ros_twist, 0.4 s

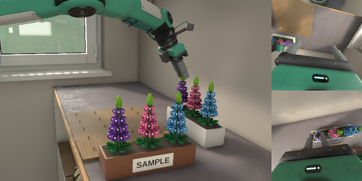R 831 -229 192, 50 -2 -87, -3 -100 1, 28. L 627 62 431, 0 0 -100, 0 100 0, 110. Base. Camera 315 -996 358, 38 89 -25, 92 -39 2

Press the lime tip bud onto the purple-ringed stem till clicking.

right_twist: {linear: {x: -0.121, y: 0.004, z: 0.085}, angular: {x: 0.00, y: 0.00, z: 0.00}}
right_gripper: {position: 0.064}
left_twist: {linear: {x: 0.000, y: 0.000, z: 0.000}, angular: {x: 0.00, y: 0.00, z: 0.00}}
left_gripper: {position: 0.110}
cmd_vel: {linear: {x: 0.000, y: 0.000}, angular: {z: 0.000}}
